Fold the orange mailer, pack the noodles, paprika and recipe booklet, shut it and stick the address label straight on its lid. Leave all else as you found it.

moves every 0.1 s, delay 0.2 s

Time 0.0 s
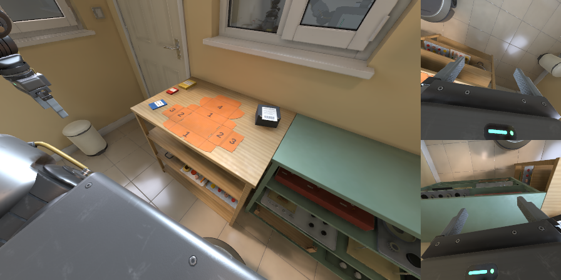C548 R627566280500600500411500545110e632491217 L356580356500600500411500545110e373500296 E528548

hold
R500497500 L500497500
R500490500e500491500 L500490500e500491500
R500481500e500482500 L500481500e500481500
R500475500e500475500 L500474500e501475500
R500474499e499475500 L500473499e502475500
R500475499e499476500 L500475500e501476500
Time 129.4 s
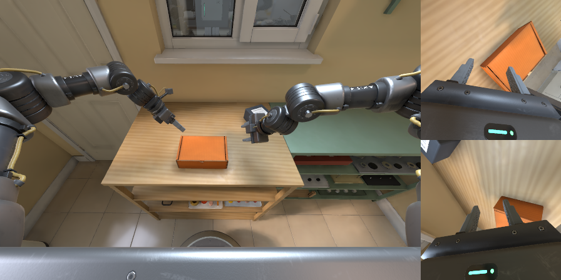C550 R543619363469580552512558419052e621541313 L462618366543590511567476430068e387545317 E500550

R556499532511494496495 L489500469496459517474
R556498533511495496500 L489500469500459516500e526468508
R553499532511495496497 L490501472502462514500e536456508
R547502533512496497500 L492500482502475509500e530465505
R537507532514496499500 L496500492501489504500
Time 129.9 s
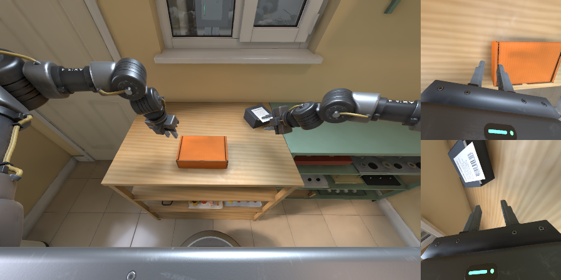C550 R570619380469571563523570432040e637547299 L456618351506597523599496490028e397532320 E500550

R516517532517498503500
R498523530518500506500
R493519519513501505500 L499501500499500500500
hold
hold
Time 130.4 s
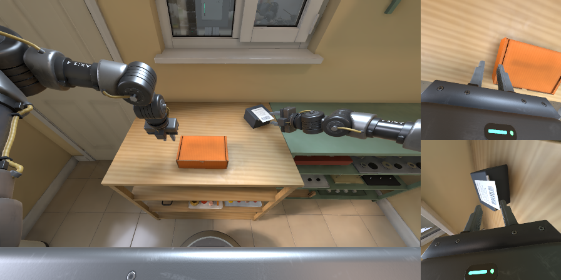C550 R579626394465552578521585452040e639561296 L455618349500597524600500500028e401528320 E500550

R497499499
L500500500
R501494493498500499500e504490496
R508481480493500497500e511477488
R512476474491500496500e514472484
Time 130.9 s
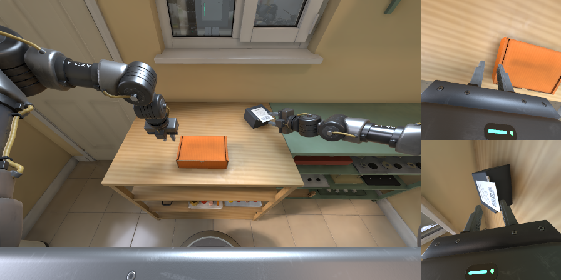C550 R578626394464552578521586453040e639561296 L455618349500597524600500500028e401528320 E500550

R512487477492500496500e509481488
R506504492498500499500
R497518511508501504500
R493521518511501505500
R496513511507501503500
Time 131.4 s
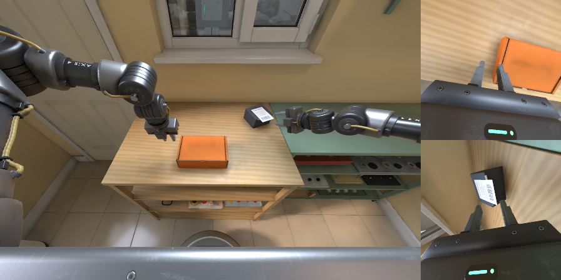C550 R582622388466556576523583449040e643556293 L455618349500597524600500500028e401528321 E500550

R499501503503500501500
R499498499
hold
hold
hold
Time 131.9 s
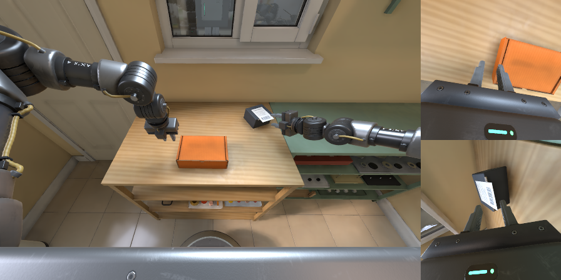C550 R580625391465550579520587455040e642561294 L455618349500597524600500500028e401528321 E500550

R501501500
R502500500
R502500500
hold
hold
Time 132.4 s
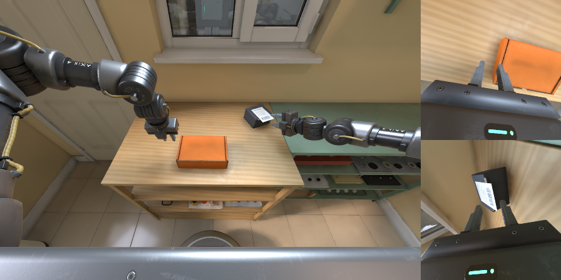C550 R581625391465550579520587455040e642561293 L455618349500597524600500500028e401528320 E500550

hold
hold
R496505511
R492510522500500500492
R489511525
R491507521
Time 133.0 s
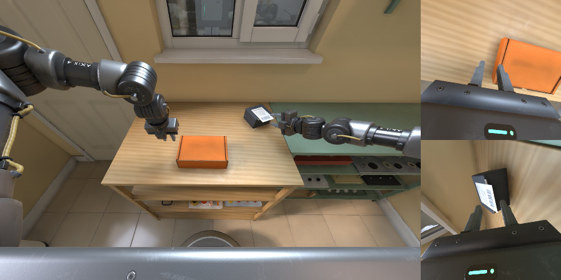C550 R579627395465550579520587455040e639562297 L455618349500597524600500500028e401528321 E500550

R495503511
hold
R500499499
R500499500500500500484
hold
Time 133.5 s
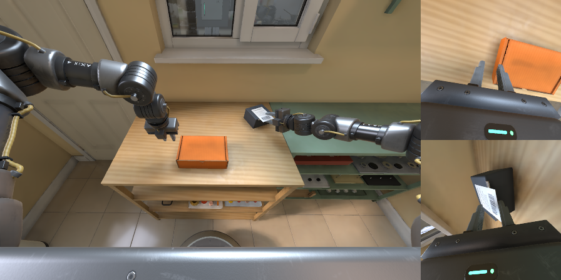C550 R577629401465550579520587454032e635564301 L455618349500597524600500500028e401528320 E500550

hold
hold
R500499499500500500484
hold
hold
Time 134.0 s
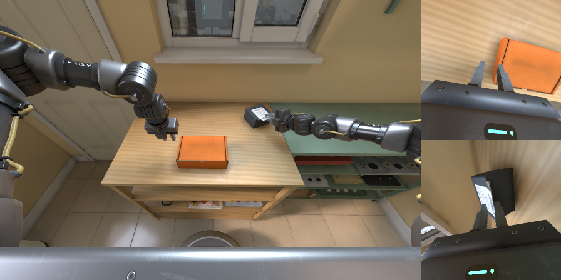C550 R577629401465550579520587454002e635564301 L455618349500597524600500500028e401528320 E500550

hold
hold
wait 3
R500491500
R500480500e502485500
R500467500
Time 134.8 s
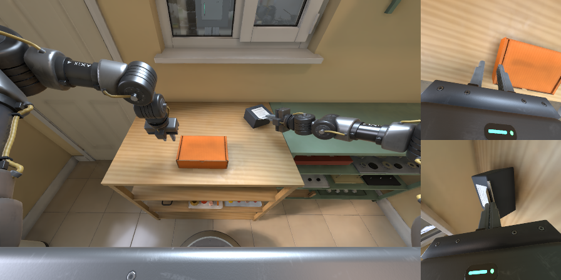C550 R577628401465550579520587454000e635563301 L455618349500597524600500500028e401528320 E500550

R501462498
R502457496
R499457494500499500500
R480472481497491498500
R460488467494482497500e501482498
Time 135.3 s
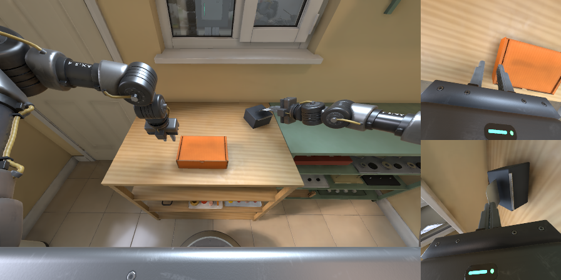C550 R577611399464550579520587454000e639553298 L455618349500597524600500500028e401529320 E500550

R448499458492476497500e497485503
R447502458493475498500e494489506
R446502457495474499500e494494507
R447502458497474500500e491497510
R446501460498474501500e490499512
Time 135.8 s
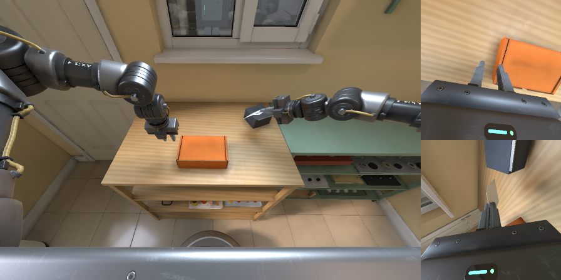C550 R555607381442559556540581457000e638547299 L455618349500597524600500500028e401528320 E500550

R446503463499475502500e484502517
R447501470500478503500e482503519
R448502474501480504500e479504521
R449503477501482504500
R449502479502483504500
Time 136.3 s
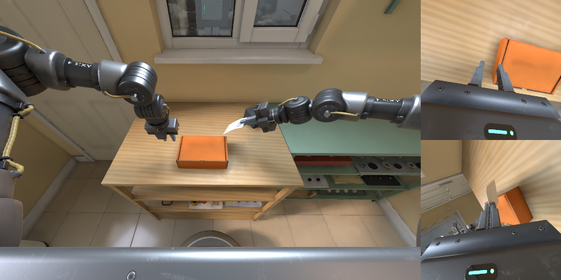C550 R529609363423557528551582475000e630548307 L455618349500597524600500500028e401529320 E500550

R448502479503484504500
R448502479503484505500
R448502480503483506500
R453502482503484506500e467511521
R469502487503490504500
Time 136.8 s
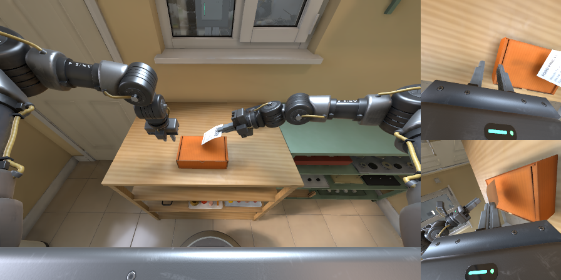C550 R503610353413550507549587494000e615553318 L455618349500597524600500500028e401529320 E500550

R487500494
hold
hold
hold
hold
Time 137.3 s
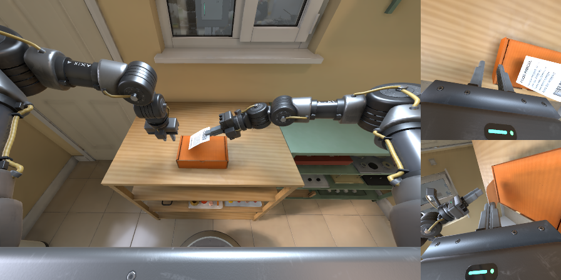C550 R495610349411546500546589500000e609554321 L455618349500597524600500500028e401528320 E500550

hold
hold
R500499500
hold
hold
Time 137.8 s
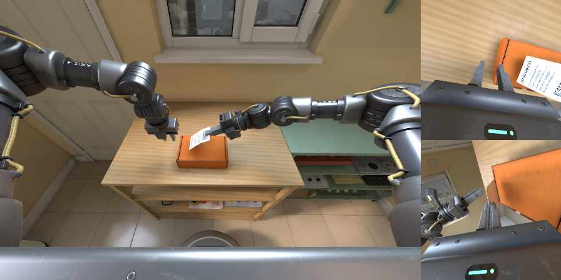C550 R495610349411546500546589500000e609554321 L455618349500597524600500500028e401528320 E500550

hold
R500510498
R500520497
R502526497
R505522499 L504500500
R507521499 L524502500
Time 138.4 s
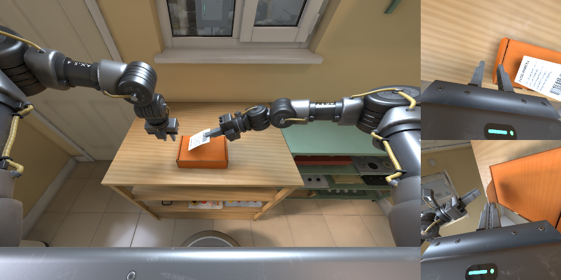C550 R495615349411546500546589500000e609558321 L455618349500597524600500500028e401528320 E500550

R507519500 L547505499
R508518500 L559508499
R508518500 L557511500
R506517500 L548514500
R503514500e498505500 L538516499e540509506
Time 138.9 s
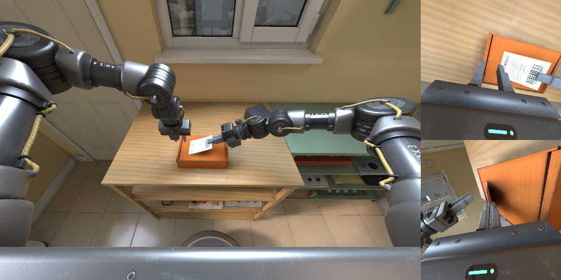C550 R498624349411546500546589500000e610565320 L472620349500597524600500500028e420531326 E500550

R501509500 L522512499e526505503
Le510502501
hold
hold
hold
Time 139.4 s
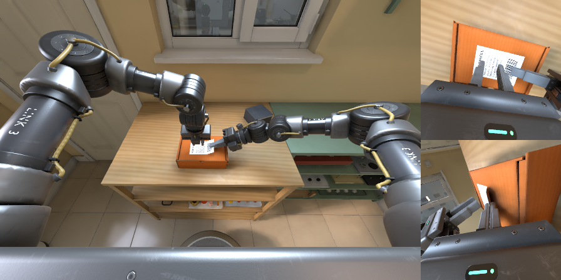C550 R499630349411546500546589500000e609566320 L486626349500597524600500500028e431534328 E500550

hold
hold
R500499499
hold
hold
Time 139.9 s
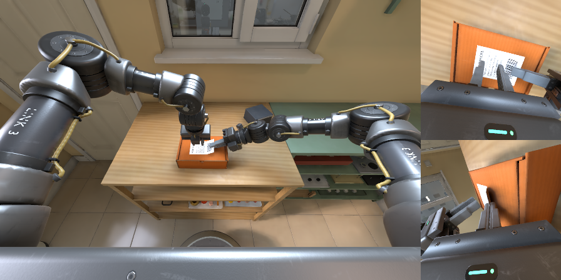C550 R499630349411546500546589500000e610566320 L486626349500597524600500500028e431534328 E500550

hold
L501507500
L501514500
L500519499
R500500499500500500510 L500517500
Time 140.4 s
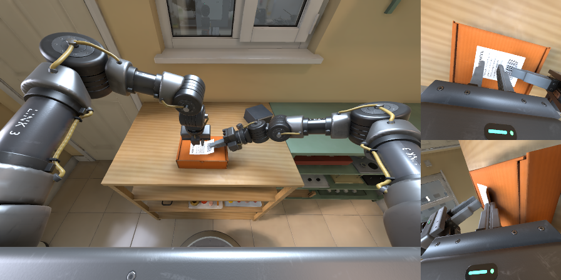C550 R499629349411546500546589500000e610566320 L486628349500597524600500500028e431536329 E500550

R500498499500500500508 L500512499
R501496499500500500512
R502496500
R505496500
R515493501
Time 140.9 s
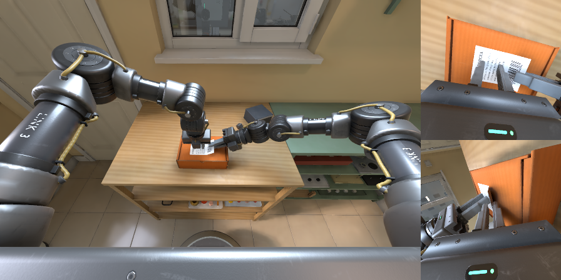C550 R499629348411547501547589500012e610566320 L486632349500597524600500500028e432539329 E500550

R526491501499500499514 L499504500
R536487500499500496500 L499495500
R541483498500499492522 L503487500
R543479496500499489500 L519486501
R546476493500499486529 L533492499
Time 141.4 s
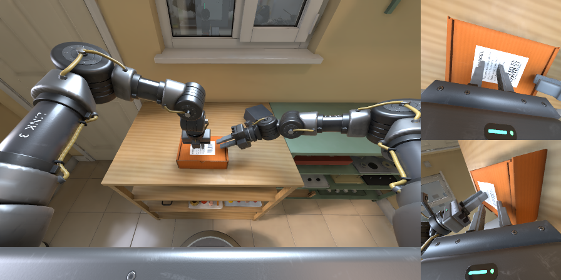C550 R512623348414551500551586500040e620558314 L486630349500597524600500500028e431537329 E500550

R547476491499500483500e518452483 L528503499
R548476490499500480528 L513509500
R546477489499499477500 L501513500
R541478488499499477500 L497512500
R527485491500499484500 L498508500
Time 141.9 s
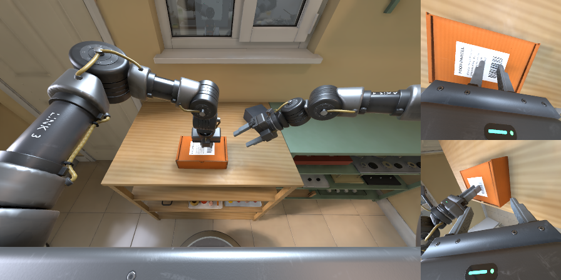C550 R535612344432574500574568500090e628536306 L495631349500597524600500500028e440539329 E500550

R513494496500500493500
hold
hold
hold
hold
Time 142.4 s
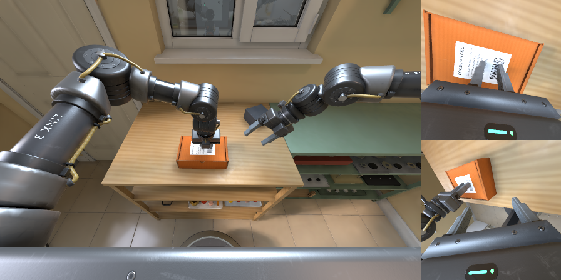C550 R543608342443582500582557500090e629529304 L495632350500597524600500500028e441540330 E500550

hold
R500501502
hold
hold
hold
R500501501500500500520 L499486500
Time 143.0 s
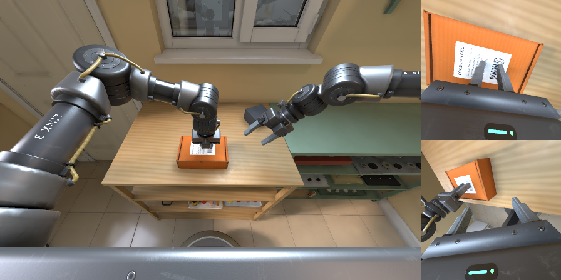C550 R543608342443582500582557500090e629529304 L495632350500597524600500500028e441540330 E500550

L493468499500500499521e491470495
R500500500 L472463498500500495500e459467494
L448473493500500491540e424480492
L432480490499500488530e401492485
L428481491499500487536e396497474
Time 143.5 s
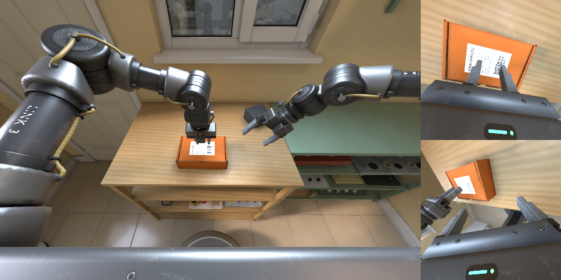C550 R543608342443582500582557500110e628529304 L485621348505597524600494500053e425530327 E500550

L430481491499500487500e399502463
L432481491500500487528e402506452
L434481490500500488500
L437482491500500488500
L457488494
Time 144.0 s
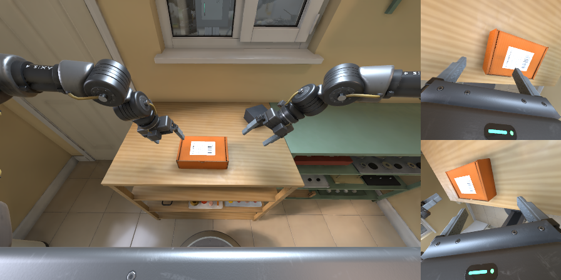C550 R543608342443582500582557500110e629529304 L451611343527593524596473500110e377531307 E500550

hold
hold
L504501501499500500500
hold
L498500499
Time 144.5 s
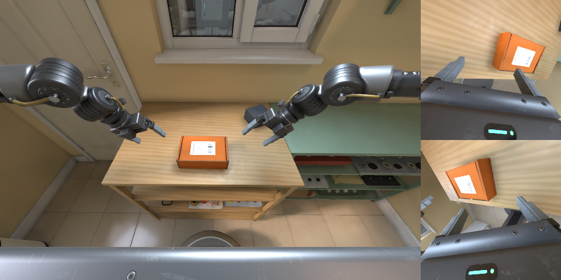C550 R543608342443582500582557500110e628529304 L441608341533591524594466500110e364534296 E500550

hold
hold
L502500501
R502500500
L501500500
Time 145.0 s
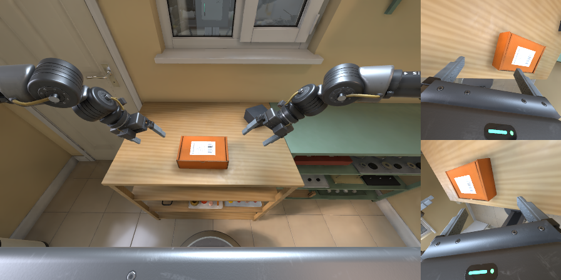C550 R543608342443582500582557500110e629529304 L441608342533591524594466500110e365534296 E500550

hold
hold
hold
hold
hold
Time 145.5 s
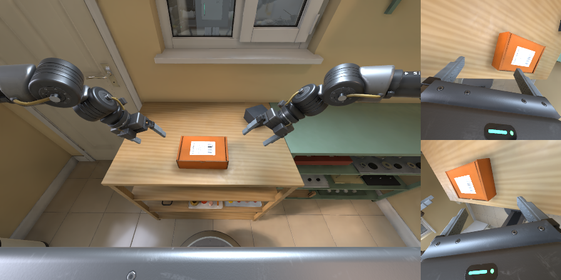C550 R543608342443582500582557500110e629529304 L441608342533591524594466500110e365534296 E500550

hold
hold
hold
hold
hold
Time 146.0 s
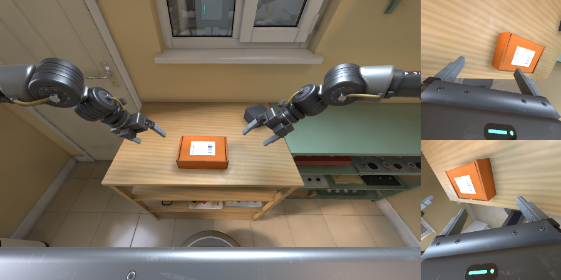C550 R543608342443582500582557500110e629529304 L441608342533591524594466500110e365534296 E500550

hold
hold
hold
hold
hold
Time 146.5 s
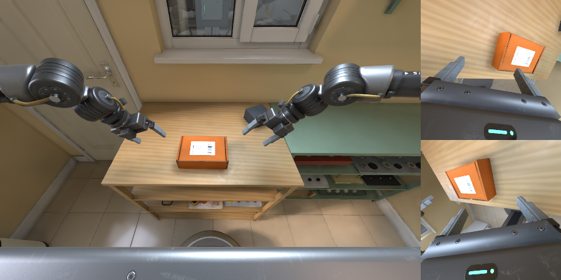C550 R543608342443582500582557500110e629529304 L441608342533591524594466500110e365534296 E500550

done
